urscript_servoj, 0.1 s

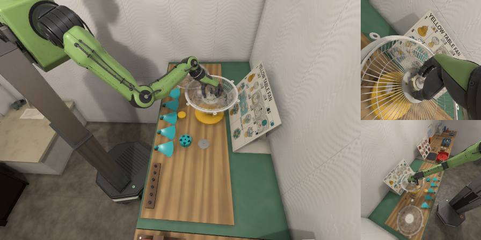R joints 10 36 84 -75 46, 483 -504 165, -13 -15 -98, 65 -76 3, 46, tips 14 15 124, 24 72 125, 6 79 126, -10 41 65. Torso joints 929. Base. Camera -152 -857 887, 44 42 -79, 62 -78 -7
servoj([0.1702, 0.6275, 1.4643, -1.3088, 0.8018])
rq_move(133)
set_thumb([0.014, 0.015, 0.124])
set_index([0.024, 0.072, 0.125])
set_middle([0.006, 0.079, 0.126])
set_ring([-0.010, 0.041, 0.065])
set_torso([0.929])
set_base([0.000, 0.000, 0.0000])

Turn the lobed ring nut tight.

servoj([0.1733, 0.6263, 1.4640, -1.3212, 0.8257])
rq_move(177)
set_thumb([0.016, 0.033, 0.122])
set_index([0.023, 0.062, 0.123])
set_middle([0.006, 0.068, 0.123])
set_ring([-0.010, 0.041, 0.062])
set_base([0.000, 0.000, 0.0001])
